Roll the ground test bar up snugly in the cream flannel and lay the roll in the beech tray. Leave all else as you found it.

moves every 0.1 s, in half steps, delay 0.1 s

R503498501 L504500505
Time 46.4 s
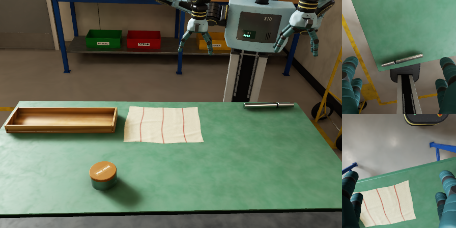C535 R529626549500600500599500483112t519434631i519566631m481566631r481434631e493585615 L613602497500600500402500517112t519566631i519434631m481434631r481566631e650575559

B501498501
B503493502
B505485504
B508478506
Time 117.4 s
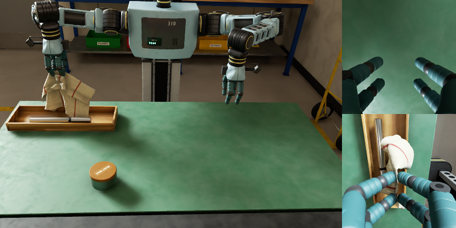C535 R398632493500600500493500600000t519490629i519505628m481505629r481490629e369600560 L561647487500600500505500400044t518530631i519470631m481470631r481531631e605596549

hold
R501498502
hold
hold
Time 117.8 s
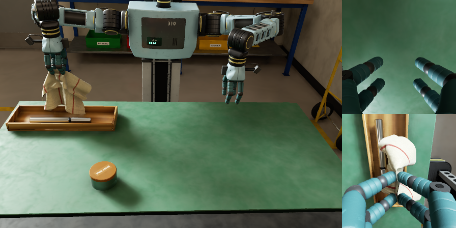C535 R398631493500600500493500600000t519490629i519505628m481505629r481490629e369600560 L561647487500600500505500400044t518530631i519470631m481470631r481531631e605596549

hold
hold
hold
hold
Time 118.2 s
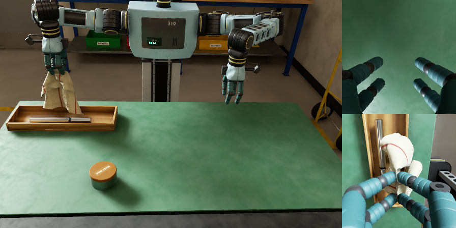C535 R398631493500600500493500600000t519490629i519505628m481505629r481490629e369600560 L561647487500600500505500400044t518530631i519470631m481470631r481531631e605596549

hold
hold
hold
hold
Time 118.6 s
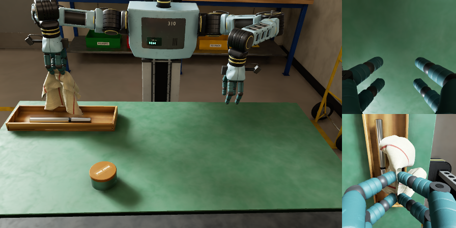C535 R398631493500600500493500600000t519490629i519505628m481505629r481490629e369600560 L561647487500600500505500400044t518530631i519470631m481470631r481531631e605596549

hold
hold
hold
hold
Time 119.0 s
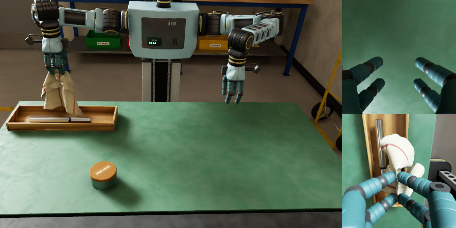C535 R398631493500600500493500600000t519490629i519505628m481505629r481490629e369600560 L561647487500600500505500400044t518530631i519470631m481470631r481531631e605596549

hold
hold
hold
hold
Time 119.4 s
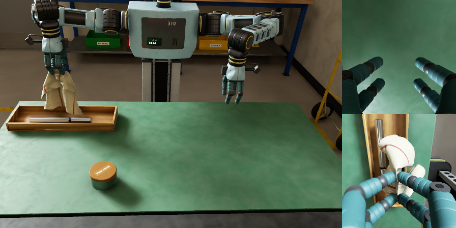C535 R398631493500600500493500600000t519490629i519505628m481505629r481490629e369600560 L561647487500600500505500400044t518530631i519470631m481470631r481531631e605596549

hold
hold
hold
hold
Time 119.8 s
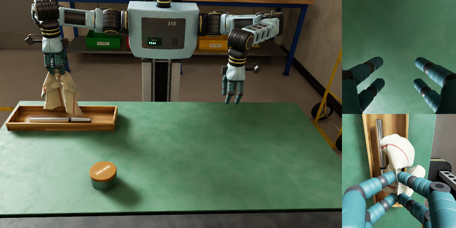C535 R398631493500600500493500600000t519490629i519505628m481505629r481490629e369600560 L561647487500600500505500400044t518530631i519470631m481470631r481531631e605596549

hold
hold
hold
R511480502
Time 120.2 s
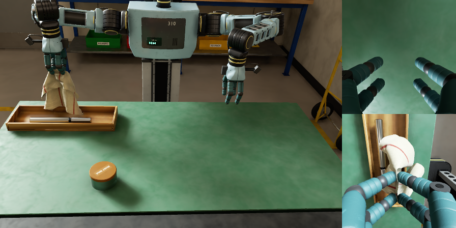C535 R398631493500600500493500600000t519490629i519505628m481505629r481490629e369600560 L561647487500600500505500400044t518530631i519470631m481470631r481531631e605596549

R523460500
R537440497e519460476
R549436494
R565440491
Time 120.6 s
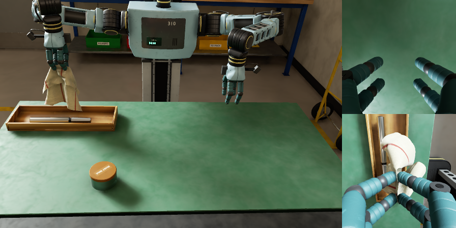C535 R402625492500600500493500600000t519490629i519505628m481505629r481490629e371597558 L560647487500600500505500400044t518530631i519470631m481470631r481531631e605596549

R580450487500502500500
R595466481
R607482477
R614492474
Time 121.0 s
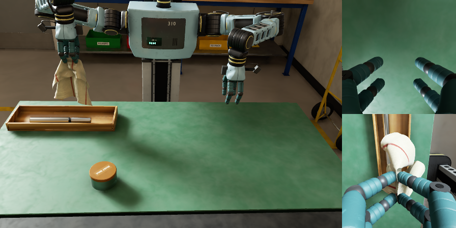C535 R415617490499600500493500600000t519490629i519505628m481505629r481490629e376589552 L561647487500600500505500400044t518530631i519470631m481470631r481531631e605596549

R616498473e560462443
R616500473e564462444
R616500473e571466443
R616500473e575472444
